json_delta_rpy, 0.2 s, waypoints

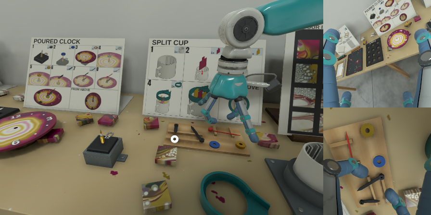R 355 -371 937, -1 -1 -100, 20 98 -1, 36, tips 0 -25 111, 95 0 110, 0 25 111, -95 0 110. L 315 355 1378, 78 -41 -47, -43 -90 7, 126, tips 0 73 123, 73 0 123, 0 -73 123, -73 0 123. Base. Head -34 27. Camera 152 -51 1152, 74 -49 -45, -55 -83 0

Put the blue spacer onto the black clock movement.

{"right": {"position": {"x": 1.2, "y": 3.1, "z": -24.2}, "index": {"index_x": 1.8, "index_y": 0.0, "index_z": -1.7}, "middle": {"middle_x": 0.0, "middle_y": -0.5, "middle_z": 0.2}, "ring": {"ring_x": -1.8, "ring_y": 0.0, "ring_z": -1.7}}, "head": {"pan": 0.1, "tilt": 0.0}}
